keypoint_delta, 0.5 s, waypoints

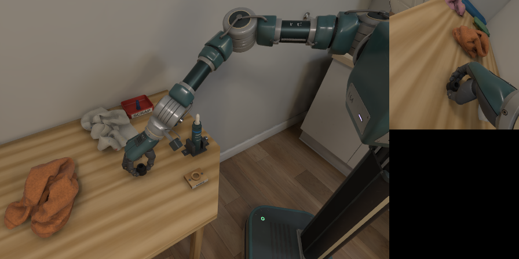R -143 651 468, 0 100 0, -91 0 -41, 24, tips 15 28 124, 24 66 126, 6 68 125, -10 40 63, -21 39 57. Base. Camera 1469, 3 71 71, 100 -4 0

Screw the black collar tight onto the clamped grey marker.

R499494500487499494515499507t502521494i498488496m500488496r500500495l500500496 B500500500
